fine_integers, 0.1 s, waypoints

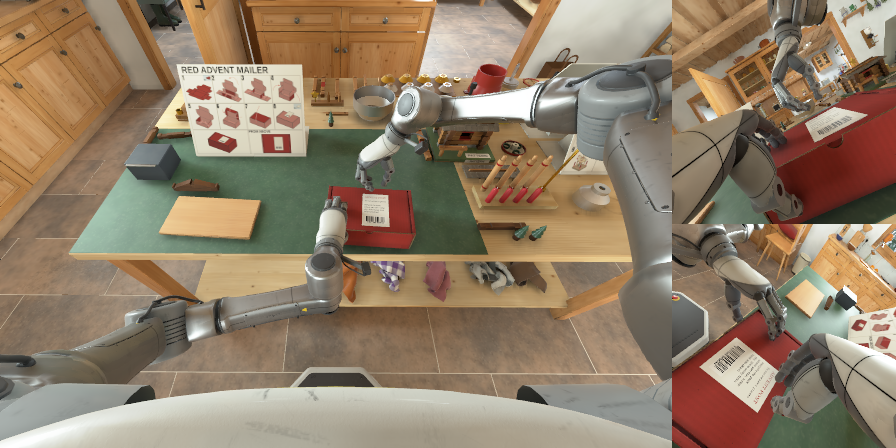R 658 -117 882, 0 -21 -98, -2 98 -21, 21, tips 15 32 134, 25 68 136, 7 70 135, -11 69 131. L 558 -17 824, 56 -13 -82, -83 -1 -56, 83, tips 11 -1 133, 25 -98 135, 7 -101 135, -11 -99 132. Base. Head 0 54. Camera 128 0 1428, 58 0 -82, 0 -100 0
65765,-11749,88177,247,-31200,3301,2107,1545,3157,13400,2491,6762,13561,663,7008,13511,-1116,6915,13136,55783,-1702,82415,-18985,19485,-7193,8253,1055,-117,13340,2455,-9840,13536,732,-10141,13499,-1132,-9903,13165,0,0,0,3,9491

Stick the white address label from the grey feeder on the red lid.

66222,-10385,87377,195,-31287,3271,1887,1556,3370,13387,2485,6730,13499,663,6865,13465,-1118,6907,13139,56812,-1690,82313,-19043,19506,-7171,6762,1054,-414,13439,2453,-9777,13533,667,-9770,13549,-1131,-9799,13165,12,25,5,0,9491
